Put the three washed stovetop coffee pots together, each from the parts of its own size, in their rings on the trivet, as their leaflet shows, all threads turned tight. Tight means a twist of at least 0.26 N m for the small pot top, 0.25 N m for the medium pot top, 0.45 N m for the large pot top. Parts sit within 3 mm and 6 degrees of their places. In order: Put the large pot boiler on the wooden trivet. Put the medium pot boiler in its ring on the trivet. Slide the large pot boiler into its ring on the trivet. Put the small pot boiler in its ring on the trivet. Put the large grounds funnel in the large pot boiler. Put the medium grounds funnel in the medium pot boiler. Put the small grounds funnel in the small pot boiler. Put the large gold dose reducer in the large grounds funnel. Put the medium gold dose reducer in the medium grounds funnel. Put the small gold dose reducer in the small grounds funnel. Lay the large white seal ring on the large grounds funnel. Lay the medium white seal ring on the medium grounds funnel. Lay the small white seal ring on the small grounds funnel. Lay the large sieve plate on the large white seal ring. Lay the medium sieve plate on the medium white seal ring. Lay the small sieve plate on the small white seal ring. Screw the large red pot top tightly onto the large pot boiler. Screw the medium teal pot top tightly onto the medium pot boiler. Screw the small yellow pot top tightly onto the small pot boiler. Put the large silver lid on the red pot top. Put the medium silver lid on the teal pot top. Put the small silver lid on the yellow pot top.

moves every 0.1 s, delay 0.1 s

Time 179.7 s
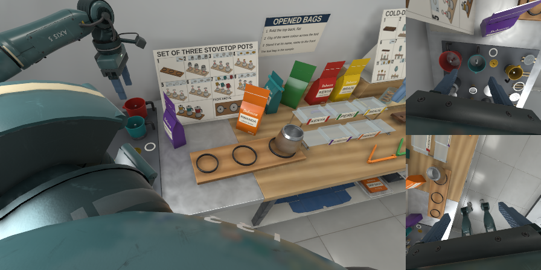C547 R589544305500600501570501429110e602501233 L432586383500600500507500400071e395540319 E545547

L452516519
L452518520e502501502
L454521520e504503507
L458525520e506502510
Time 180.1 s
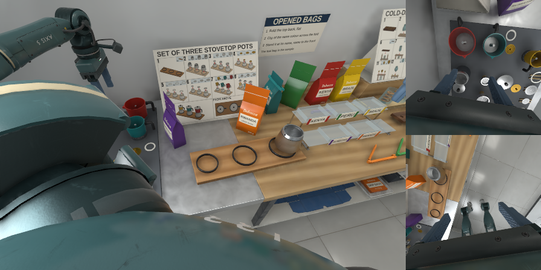C547 R589544305500600501570501429110e602501233 L409594392501600499508499400071e395540319 E545547

L461529519501500501500e508500512
L471533515e509500513
L482533511e509501512
L492527506e507502510
